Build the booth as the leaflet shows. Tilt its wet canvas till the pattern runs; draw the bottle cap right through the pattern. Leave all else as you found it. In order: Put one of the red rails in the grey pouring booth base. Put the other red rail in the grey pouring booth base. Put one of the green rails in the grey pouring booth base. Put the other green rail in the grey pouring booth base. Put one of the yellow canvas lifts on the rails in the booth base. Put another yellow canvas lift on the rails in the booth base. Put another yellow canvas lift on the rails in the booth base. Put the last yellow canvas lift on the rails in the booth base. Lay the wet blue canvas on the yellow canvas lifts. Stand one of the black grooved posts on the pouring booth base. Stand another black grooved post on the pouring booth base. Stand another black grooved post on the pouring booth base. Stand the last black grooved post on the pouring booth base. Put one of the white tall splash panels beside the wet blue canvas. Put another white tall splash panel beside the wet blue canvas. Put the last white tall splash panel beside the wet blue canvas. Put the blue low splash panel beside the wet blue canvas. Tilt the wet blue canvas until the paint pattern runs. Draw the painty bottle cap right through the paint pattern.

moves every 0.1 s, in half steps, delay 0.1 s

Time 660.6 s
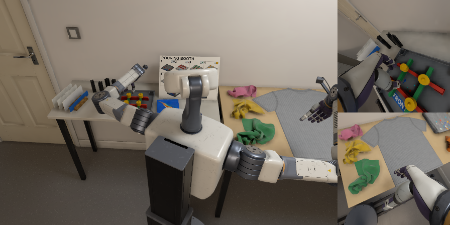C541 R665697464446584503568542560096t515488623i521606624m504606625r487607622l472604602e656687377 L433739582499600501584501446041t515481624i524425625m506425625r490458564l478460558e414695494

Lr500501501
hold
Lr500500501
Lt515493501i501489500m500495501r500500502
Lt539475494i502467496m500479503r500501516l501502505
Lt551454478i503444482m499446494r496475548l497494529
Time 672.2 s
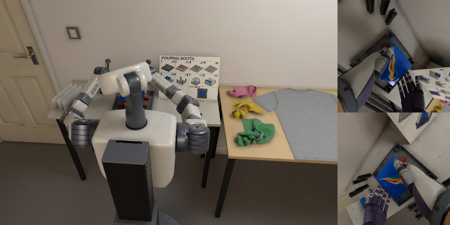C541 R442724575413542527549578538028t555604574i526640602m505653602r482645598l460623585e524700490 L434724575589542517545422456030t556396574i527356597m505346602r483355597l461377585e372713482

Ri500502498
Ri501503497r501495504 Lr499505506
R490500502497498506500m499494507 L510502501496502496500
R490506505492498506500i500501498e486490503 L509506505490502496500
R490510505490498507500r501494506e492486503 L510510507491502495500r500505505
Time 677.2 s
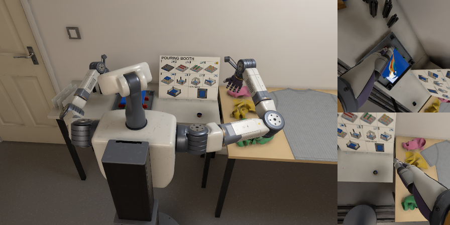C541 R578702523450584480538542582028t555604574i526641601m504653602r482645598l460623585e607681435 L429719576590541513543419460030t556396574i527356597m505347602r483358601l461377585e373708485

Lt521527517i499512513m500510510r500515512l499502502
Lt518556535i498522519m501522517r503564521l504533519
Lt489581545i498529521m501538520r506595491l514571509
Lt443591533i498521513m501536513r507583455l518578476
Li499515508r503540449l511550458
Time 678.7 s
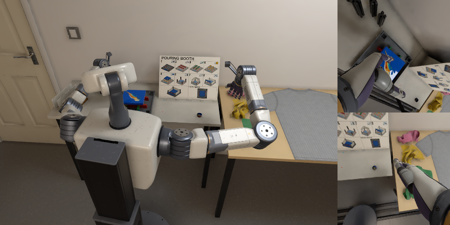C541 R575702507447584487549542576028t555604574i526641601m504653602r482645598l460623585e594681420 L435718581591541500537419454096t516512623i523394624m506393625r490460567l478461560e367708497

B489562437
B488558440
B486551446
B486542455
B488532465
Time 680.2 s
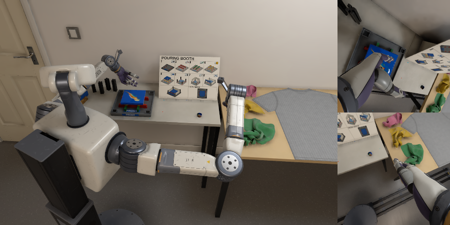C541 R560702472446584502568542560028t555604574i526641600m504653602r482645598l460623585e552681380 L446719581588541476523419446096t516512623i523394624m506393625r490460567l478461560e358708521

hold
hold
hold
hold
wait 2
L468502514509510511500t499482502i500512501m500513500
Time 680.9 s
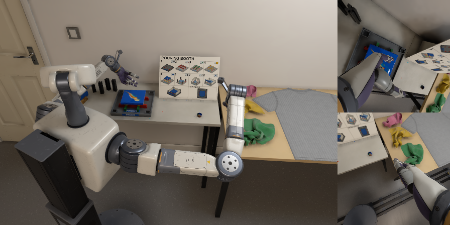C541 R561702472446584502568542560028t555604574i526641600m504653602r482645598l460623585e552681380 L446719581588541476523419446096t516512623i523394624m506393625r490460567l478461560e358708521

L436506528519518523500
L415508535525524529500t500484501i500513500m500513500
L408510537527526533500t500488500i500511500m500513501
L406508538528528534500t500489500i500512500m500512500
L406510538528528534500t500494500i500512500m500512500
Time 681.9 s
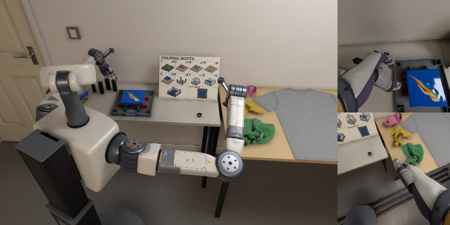C541 R561702472446584502568542560028t555604574i526641601m504653602r482645598l460623585e552681380 L405725598544586475522462410048t515485625i523422625m506421625r490460567l478461559e344698521

L406512536528528534500t500501500i501500500m501501500
L408514534527528533500t500501500
L410516531527526533500i500499500m500499500
L422522528525524529500
L438526522521518522500
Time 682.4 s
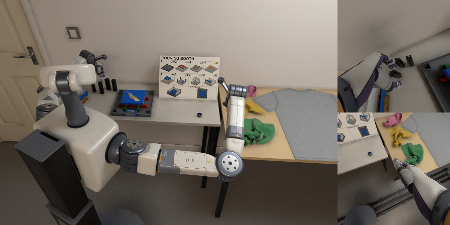C541 R561702472446584502568542560028t555604574i526640601m504653602r482645598l460623585e552681380 L380729608511599491505490401047t515484625i524422626m507422625r490460566l478461559e333695518

L465520514512510514500
L486508506
hold
hold
hold
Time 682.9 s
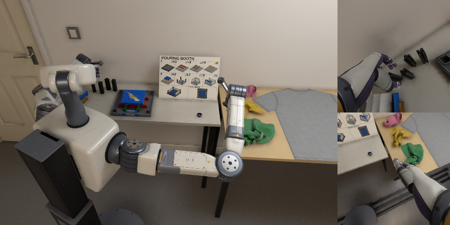C541 R561702472446584502568542560028t555604574i526640601m504653602r482645598l460623585e552681380 L371732611500600500497500400047t515484625i524422625m506422625r490460566l478461559e329696515

L514522505t500494500i500505500m500505500
L527546512
L526562510i500505500m500505500
L513554507t500495500i500505500m500505500
L503534500t500496500i500505500m500505500
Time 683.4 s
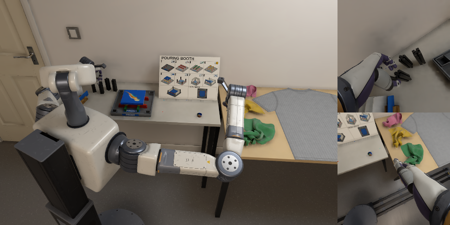C541 R561702472446584502568542560028t555604574i526640601m504653602r482645598l460623585e552681380 L375740613500600500497500400037t515479625i523427625m506427625r490460566l478461559e333699516

Lt500496500i500505500m500505500
L500500500t500495500i500505500m500505500
Lt500495500i500505500m500505500
Lt500495500i500506500m500505500
Lt500495500i500506500m500505500
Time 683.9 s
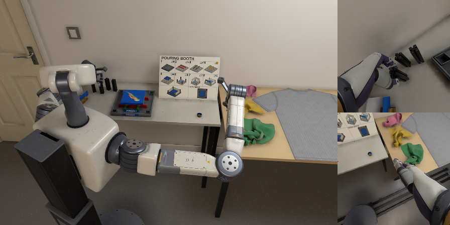C541 R560702472446584502568542560028t555604574i526641601m504653602r482645598l460623585e552681380 L375744613500600500497500400025t515474625i523434626m506434625r490460566l478461559e333700516

Lt500496499i500502499m500501499
Lt501489497i499503498m500503498r500500498l501500498
Lt502482494i499506497m500506496r500500497
Lt502482494i499508498m500508497l501500497
Li499509498m500509497r500500497
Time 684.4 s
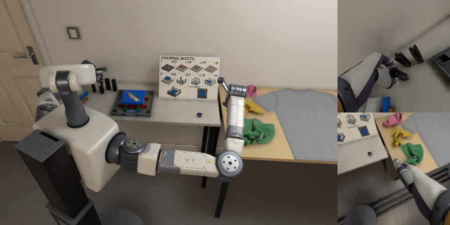C541 R561702472446584502568542560028t555604574i526641601m504653602r482645598l460623585e552681380 L375744613500600500497500400019t515471624i524436625m506436625r490460564l479461558e333700516

Lr500500497l501500498
Ll500500498
L500480500r500500497l500500498
L501444499e493474504
L511416491500506500500r500499497l500499498
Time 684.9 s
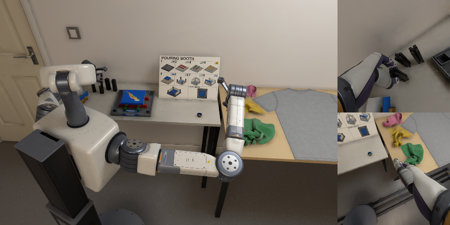C541 R561702472446584502568542560028t555604574i526641601m504653602r482645598l460623585e552681380 L375743613500600500497500400019t515470624i524437626m507436625r490460561l479460555e333700516

L529408478500516500500
L554426463501528499500
L575454449500536497500r500499498l500499498
L586482441499542499500
L591494438500546500500
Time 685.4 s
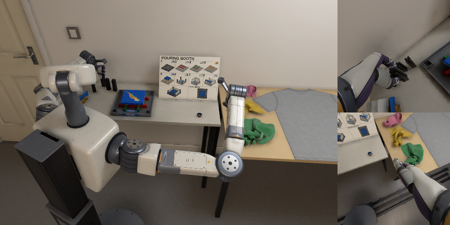C541 R561702472446584502568542560028t555604574i526641601m504653602r482645598l460623585e552681380 L385724606501600501480501402019t515470624i524437626m507436625r490459558l478459552e331694517

L591500438500548500500r500498499
L590500436500546497500e509508503
L590500436500546497500e511504505
L591500438500546497500
L591500438500546497500
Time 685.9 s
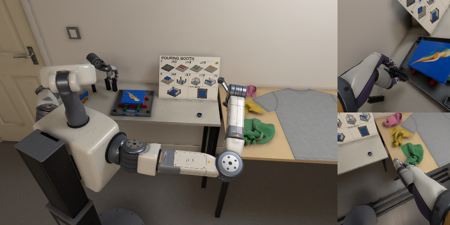C541 R561702472446584502568542560028t555604574i526641601m504653602r482645598l460623585e552681380 L409724589501600501442501419019t515470624i524437626m507436625r490457556l478459551e333696517

L591500438501546499500
L590500436500546500500
L593500436500546500500
L591498438500546497500
L591500438500546497500
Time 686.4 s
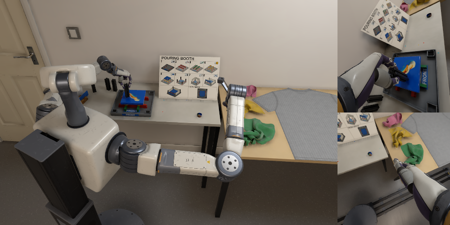C541 R561702472446584502568542560028t555604574i526641600m504653602r482645598l460623585e552681380 L432724572502600501414502450019t515470624i524437626m507436625r490457556l478459551e342700520

L588500438499546499500
L590500436500546500500e567502513
L586512441501542499500e567504511
L582532445501540499500
L561552458499530499500
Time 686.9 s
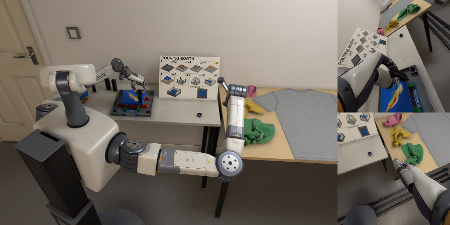C541 R561702472446584502568542560028t555604574i526641600m504653602r482645598l460623585e552681380 L455724556503600500401503488019t515470624i524437626m507436625r490457556l478459551e359702523

L533560476499518499500
L510550493
L501524499
hold
L500498500
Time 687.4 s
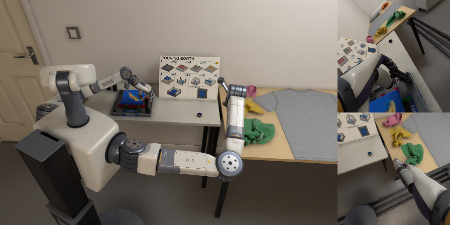C541 R560702472446584502568542560028t555604574i526641600m504653602r482645598l460623585e552681380 L464736550504600499400504504019t515470624i524437626m507436625r490457556l478459551e365707522

hold
L499500501
L500504500501498499500
L501508499
L501510499
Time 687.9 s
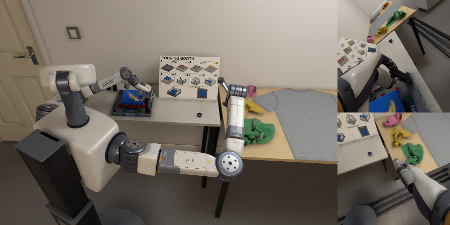C541 R561702472446584502568542560028t555604574i526641600m504653602r482645598l460623585e552681380 L464736550504600499400504503019t515470624i524437626m507436625r490457556l478459551e365708522

L500510500
L500512500
L500512500
L500512500
L500510500t503484495i499509497
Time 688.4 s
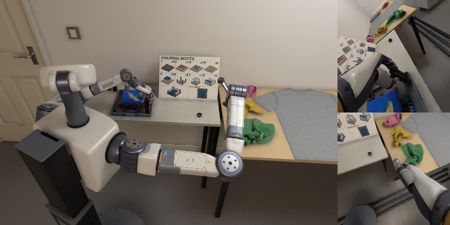C541 R561702472446584502568542560028t555604574i526641600m504653602r482645598l460623585e552681380 L464739549505600499400505503019t515470624i524437626m507436625r490457556l478459551e365709521

L500510500
L500510500
L500510500
L500510500
hold
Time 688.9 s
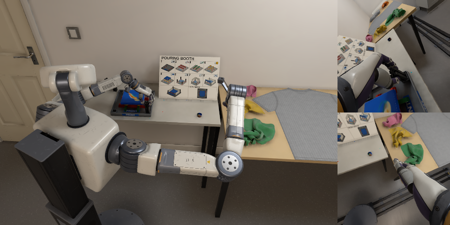C541 R561702472446584502568542560029t555604574i526641600m504653602r482645598l460623585e552681380 L464742550505600499400505503019t516471624i524437625m507437625r490457556l478459551e365710521

hold
Lt501487497i499506498m499506498
L500502500t500496499i500502499m500502499
L500500500t500501500i500499500m500499500
L500494500t500503500i500497500m500497500
L499466501t500505500i500495500m500495500
L495436506500496500500t500514500i500485500m500486500r500500503l500500503
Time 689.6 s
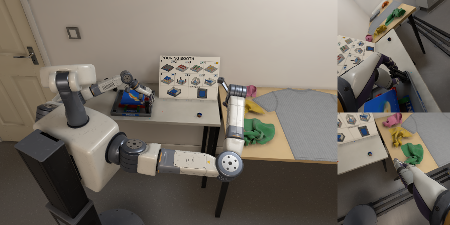C541 R561702472446584502568542560029t555604574i526641600m504653602r482645598l460623585e552681380 L464742549504600499400504503024t516473624i524435625m507434625r490457556l478459551e365710521

L478418521500488500500t500511500i499488500m500488500r500501504l500501503
L460424537500478500500t499507500m500492500r500502507l501502506
L442446556500468500500r500501504l500501504e458468507
L430474569499460501500r499499503e449476502
L423492573499456501500r500500502l500500502
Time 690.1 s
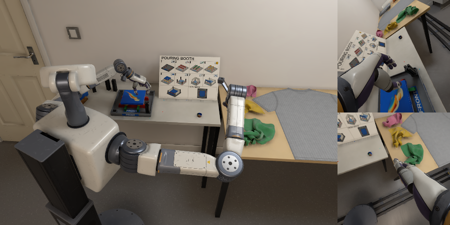C541 R561702472446584502568542560029t555604574i526641600m504653602r482645598l460623585e552681380 L455725559504600500401504484048t515485624i523422625m507422625r490459562l478460557e360702523

L422498575499456501500r500500502
Ri500500499 L423500573499458501500
L425500575499458501500r500501501l501500501
L425502575500456503500r500501501
Ri501504495 L423502573500456503500
